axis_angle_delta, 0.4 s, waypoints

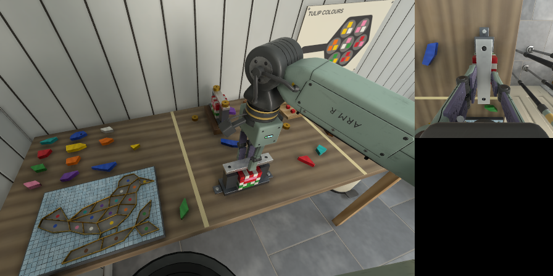R 488 -215 108, 0 0 -100, -100 0 0, 25. Base. Camera 234 -24 485, 67 -21 -71, -30 -95 0

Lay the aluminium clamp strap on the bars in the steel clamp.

position: 0.0 0.0 -1.3; rotation: -0.65 0.16 -0.75 0.5; gripper: 1.9
base: 0.0 -0.1 0.0
